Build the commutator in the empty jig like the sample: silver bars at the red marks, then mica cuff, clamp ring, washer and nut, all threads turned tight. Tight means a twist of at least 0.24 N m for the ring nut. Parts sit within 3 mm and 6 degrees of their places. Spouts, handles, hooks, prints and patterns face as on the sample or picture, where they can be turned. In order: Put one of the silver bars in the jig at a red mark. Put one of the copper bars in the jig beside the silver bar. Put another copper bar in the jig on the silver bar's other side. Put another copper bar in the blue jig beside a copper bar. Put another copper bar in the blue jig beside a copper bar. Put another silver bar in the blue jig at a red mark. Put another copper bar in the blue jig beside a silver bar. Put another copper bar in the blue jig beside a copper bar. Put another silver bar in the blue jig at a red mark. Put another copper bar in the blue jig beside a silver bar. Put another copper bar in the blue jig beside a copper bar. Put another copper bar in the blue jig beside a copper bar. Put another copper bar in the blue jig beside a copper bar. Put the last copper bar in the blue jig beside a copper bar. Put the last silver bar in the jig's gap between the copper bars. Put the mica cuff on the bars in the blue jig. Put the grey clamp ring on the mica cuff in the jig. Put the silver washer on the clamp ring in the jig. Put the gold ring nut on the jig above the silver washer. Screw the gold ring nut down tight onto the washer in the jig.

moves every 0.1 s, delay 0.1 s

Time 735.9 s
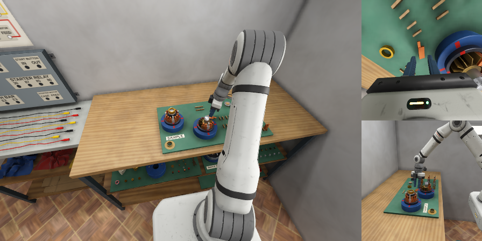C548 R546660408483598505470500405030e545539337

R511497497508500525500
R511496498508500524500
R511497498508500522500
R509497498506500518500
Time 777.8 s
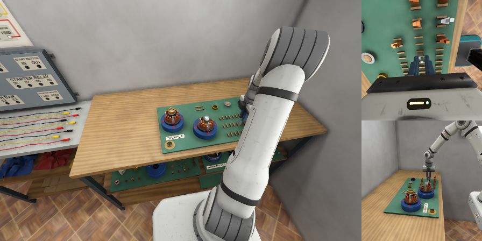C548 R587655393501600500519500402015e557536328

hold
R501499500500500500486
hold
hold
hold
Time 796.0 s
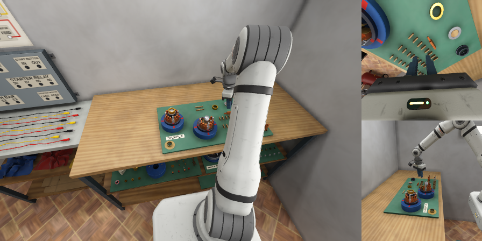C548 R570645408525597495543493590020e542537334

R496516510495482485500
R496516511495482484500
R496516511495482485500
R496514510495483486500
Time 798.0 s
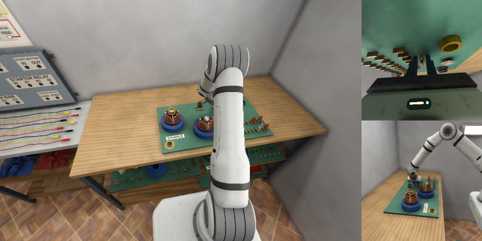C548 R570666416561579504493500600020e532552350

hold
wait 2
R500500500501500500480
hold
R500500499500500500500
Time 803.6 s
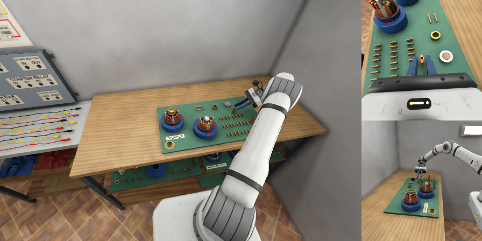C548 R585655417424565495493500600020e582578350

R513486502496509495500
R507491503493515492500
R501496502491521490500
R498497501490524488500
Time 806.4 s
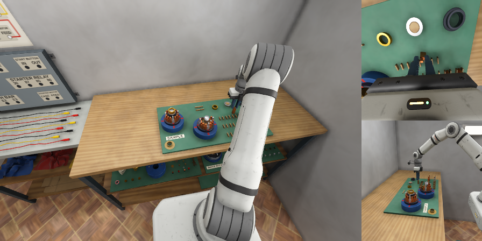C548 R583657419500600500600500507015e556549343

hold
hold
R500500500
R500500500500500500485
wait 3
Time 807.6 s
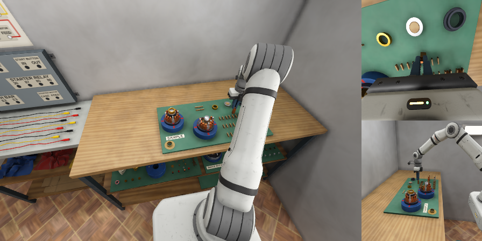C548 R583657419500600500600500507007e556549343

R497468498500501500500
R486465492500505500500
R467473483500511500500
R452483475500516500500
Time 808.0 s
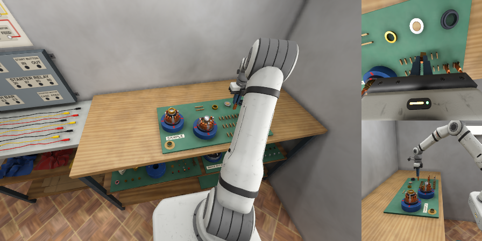C548 R582647418500600500600500506007e554544339

R446487473500519500500
R446488472500520500500
R447489472499521500500
R446490472499521500500
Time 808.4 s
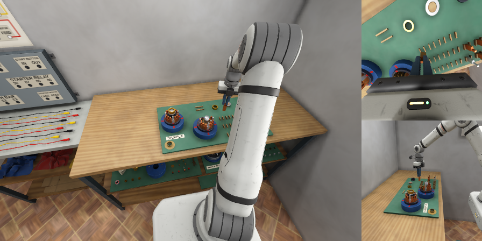C548 R563640409500600501599500483007e543533328

R447491473500521500500
R449492474500519500500
R454494476500516501500
R464497482499511501500
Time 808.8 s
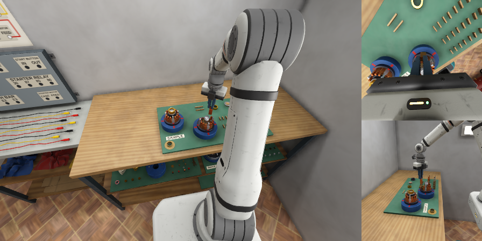C548 R538636397501600501588500452007e534526318

R476499488
R487500494500502500500
R495500497
hold
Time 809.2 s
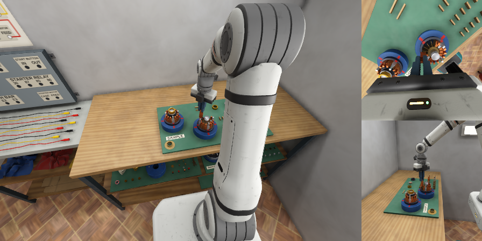C548 R528635391500600500583500444007e530524314

hold
hold
R501504500
R501509500
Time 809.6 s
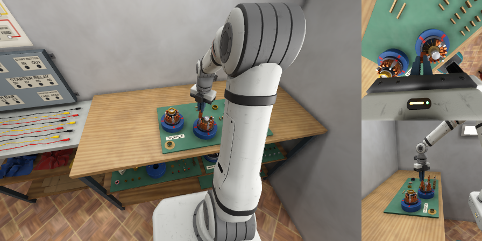C548 R527635391500600501582500443007e530524313

R502513499
R504514497
R504514497
R502514499
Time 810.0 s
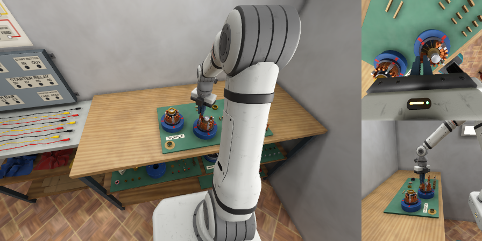C548 R528641390500600501582500443007e530525316

R500513500
R500511500
R500508500
R500505500
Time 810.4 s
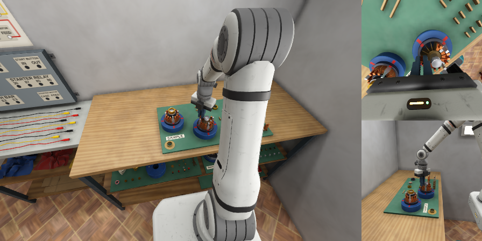C548 R528646390500600501582500443007e530526318

hold
R500501500
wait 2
R500501500500500501510
R500501500500500501508
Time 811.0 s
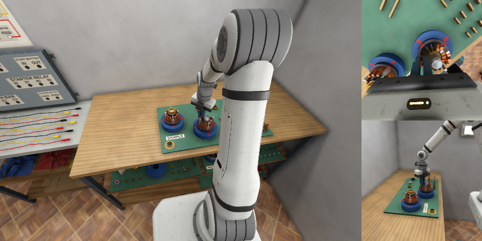C548 R528647390500600501582500443007e530527319

hold
hold
R500496500
R500491500
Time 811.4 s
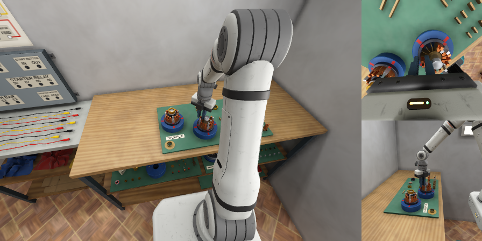C548 R528647390500600501582501443015e530527319

R501480500
R501467500500501500500
R514467501500504500500
R535479503500508500500
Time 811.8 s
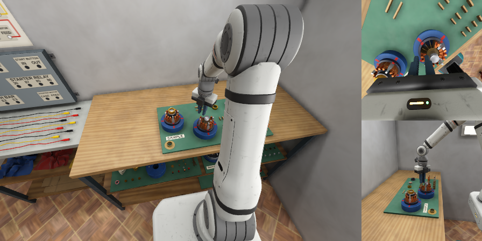C548 R529637390500600501582501443015e530525315

R553493506500513500500
R559500506500515500500
R559502505500516499500
R559504505500517499500
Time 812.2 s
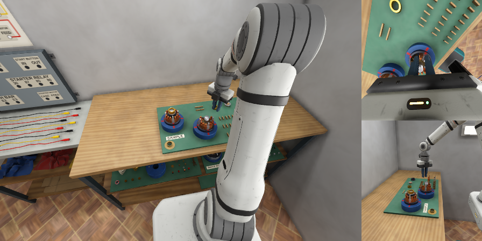C548 R546634392499600501572501431015e537524314

R559506506500518499500
R559507506500519500500
R559508506500518499500
R559510506500518499500
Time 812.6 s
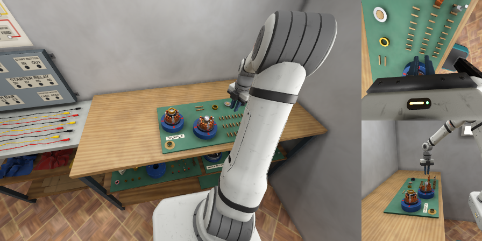C548 R574637394500600501550501413015e546527318

R557513506500517499500
R557516506500517500500
R552520505500515499500
R543524504500512499500
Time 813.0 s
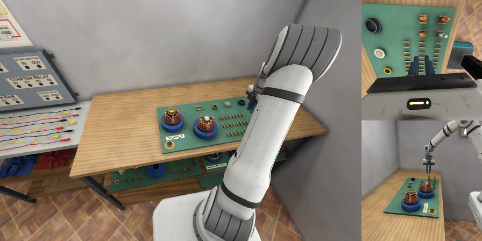C548 R597642396500600500528500404015e558534325

R529524503500508499500
R516520502
R506512501
hold
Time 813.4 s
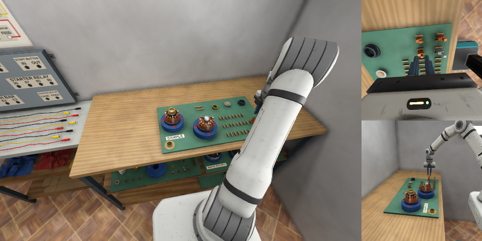C548 R608651397501600500518500402015e566541330

R499501499
hold
hold
hold
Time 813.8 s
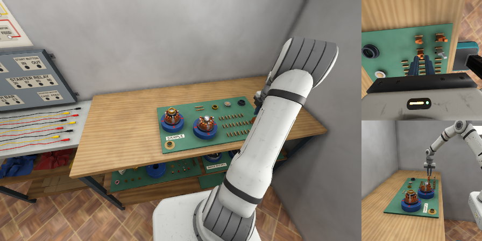C548 R608652397501600500518500402015e567542331

R501505500
R501511500
R501513500
R501510500
R500505500
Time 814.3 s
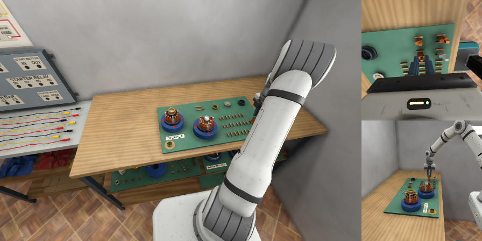C548 R608655397501600500518500402015e567543332

hold
hold
hold
R500500500500500500486
hold
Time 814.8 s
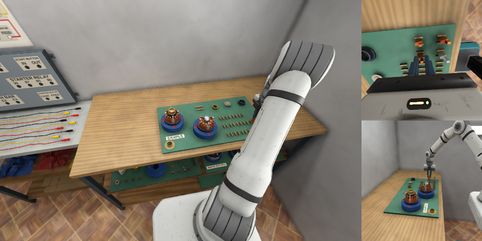C548 R608657397501600500518500402015e568544332

hold
hold
R500499500
R500494500
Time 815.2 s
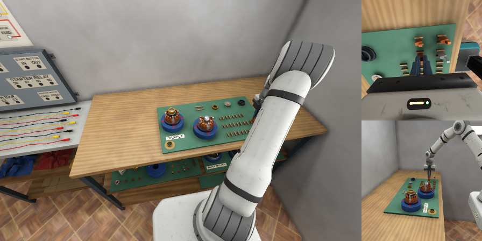C548 R608657397501600500518500402007e568544332

R500486500
R499474499500496500500
R497463499500490500500
R488457499500479501500
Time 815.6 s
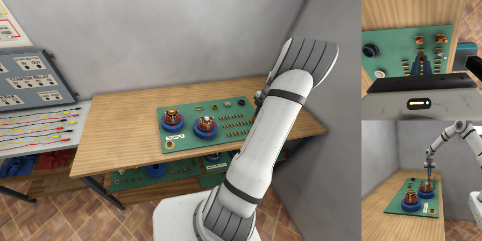C548 R608652397501600500520500402007e567541330

R477458499500470501500
R468465498500464500500
R463472497500463500500
R462479497500463501500
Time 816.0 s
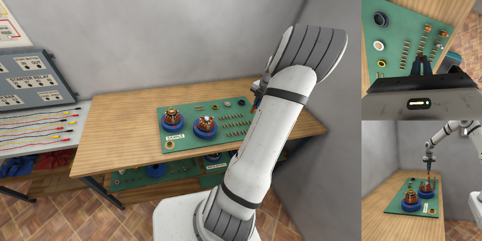C548 R598634396501600501560500420007e559534324

R462483498500464501500
R462486498500463500500
R462488498500463500500
R462491497500463501500
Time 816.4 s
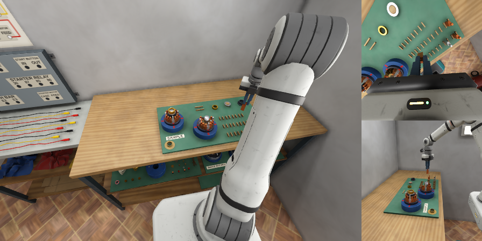C548 R583627396501600501592500461007e551528318

R462492498500464501500
R461494497500464500500
R460494498500463500500
R459497497500463501500
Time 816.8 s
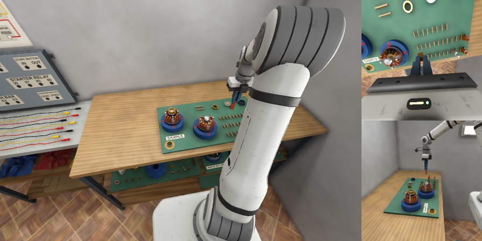C548 R567624395500600501599500512007e544525314

R458499498500463501500
R456503497500464500500
R456507497500464500500
R464518497500467500500
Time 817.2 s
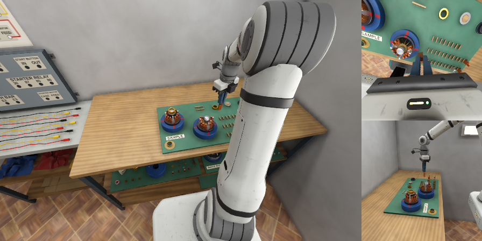C548 R549625394500600501580500559007e538523312

R475526499500473501500
R487525499500484501500
R495517500500493501500
R499508499
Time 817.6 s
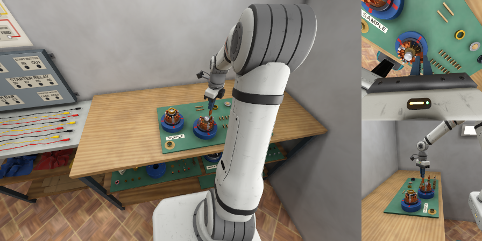C548 R540633393499600500558500582007e534524314

hold
hold
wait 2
R501505499500500499500
R500510498
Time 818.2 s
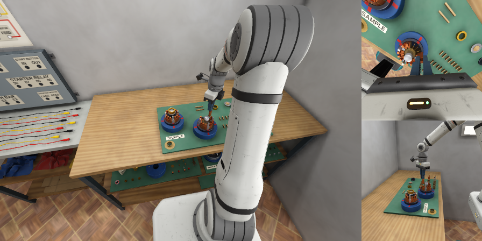C548 R540635393499600500557500582007e534525316

R499514497
R497514496
R498515496
R499514498501500500500
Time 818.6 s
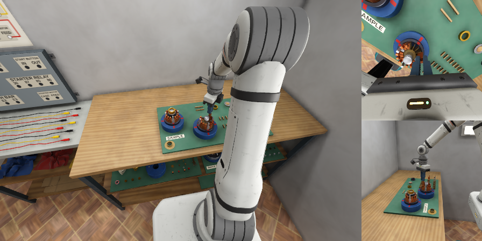C548 R540639393500600500557500582007e534526317

R500513499
R500511500
R500508501
R500505501
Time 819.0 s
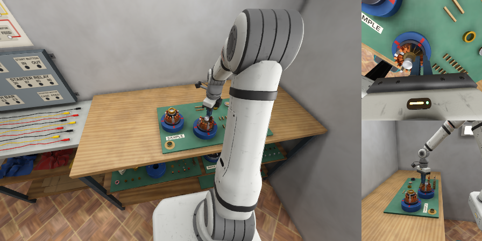C548 R539646392500600501557499582007e534527320

R500502501
hold
hold
R500500500500500500500
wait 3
R500500500500500500510
R500500500500500500508
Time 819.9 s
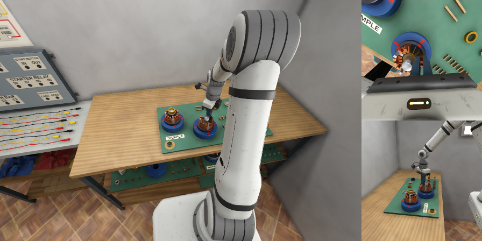C548 R539647392500600501557500582007e534527321

hold
hold
R500498500
R500493500
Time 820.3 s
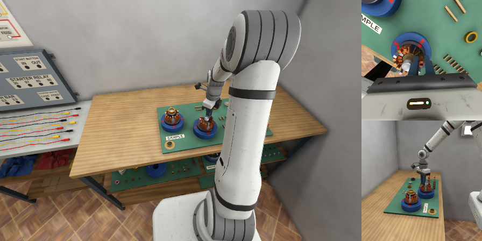C548 R539647392500600501557500582015e534527321

R501485500
R501472500
R509469501500498500500
R529481503500493500500
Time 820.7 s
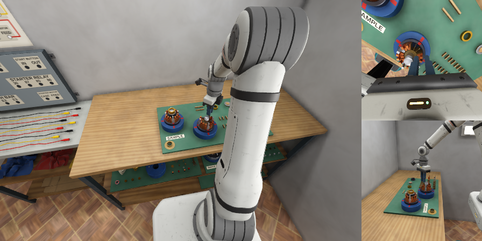C548 R539639392500600501556499583015e534526317

R547497504500488500500
R556506506500485500500
R555508505500484500500
R555510505500483499500
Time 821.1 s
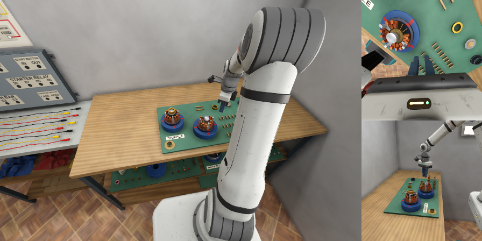C548 R558637394500600501542499591015e540526317

R555511505500482499500
R555511505500482499500
R554511505500482500500
R554511505500482500500
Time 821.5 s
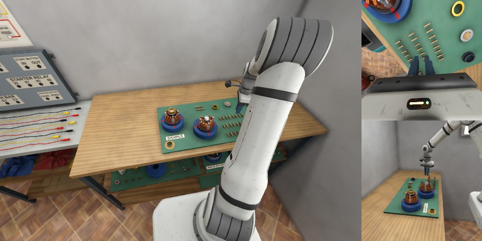C548 R580642395500600501518499598015e550530322

R554512505500482499500
R554512505500483499500
R552513505500485499500
R547513505501487500500
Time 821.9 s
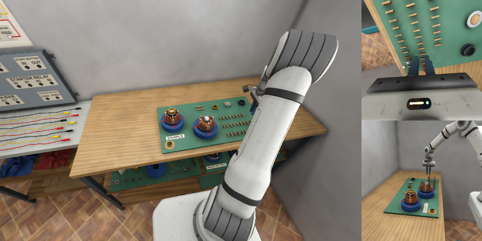C548 R602647397500600500493500600015e561537328

R538512504501490500500
R525510502
R513507501
R505503501500500499500
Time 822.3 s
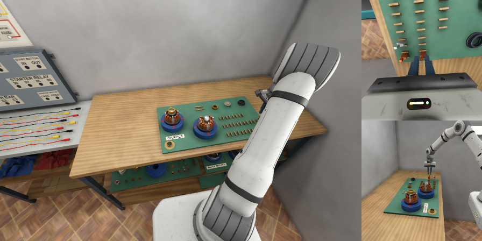C548 R615651398500600501482499598015e571544332

hold
R499500500
hold
R499502500
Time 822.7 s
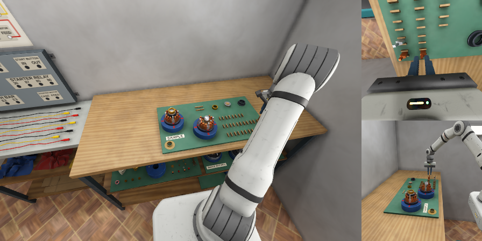C548 R617652399501600500482500598015e571545332

R499507500
R499511499
R500512500
R500509500
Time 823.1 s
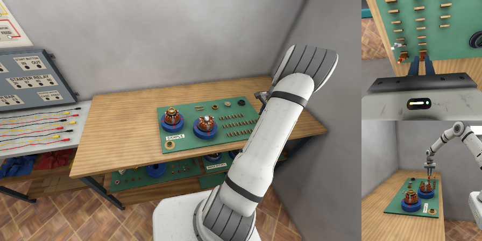C548 R616655398501600500482500598015e572546333

hold
hold
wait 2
R500500500500500500486
hold
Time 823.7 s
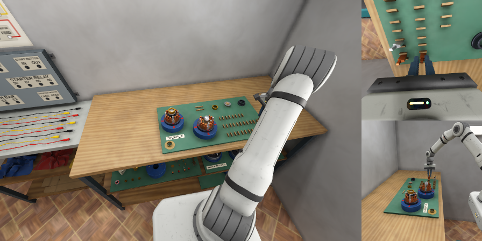C548 R616657398501600500482500598015e572547334

hold
hold
hold
R500495500
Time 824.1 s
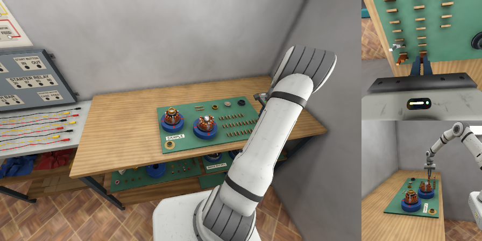C548 R616657398501600500482500598007e572547334

R500488500
R499476500500504499500
R496464499500509500500
R485459498500520500500
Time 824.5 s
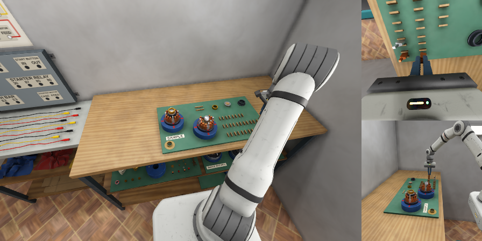C548 R616651398501600500486500599007e571545332

R472461497500531500500
R462470497499537500500
R459476498499538500500
R460483497500539500500
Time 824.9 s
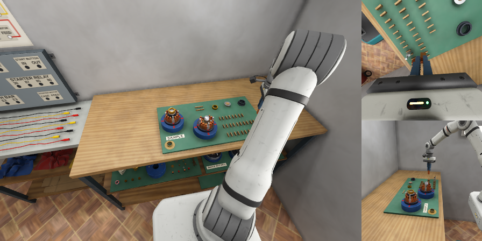C548 R607637398501600500521499598007e563537326

R460486497500539500500
R460489497500539501500
R461491497500538501500
R461493497500539500500
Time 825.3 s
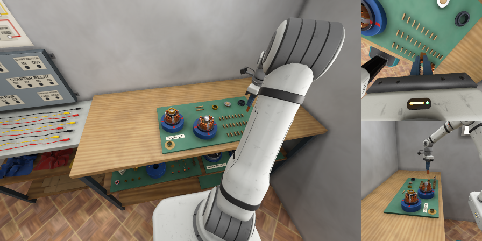C548 R590631397501600500569499572007e554531321

R461494497500539500500
R461496498500539500500
R461497497500538501500
R461498497500539501500
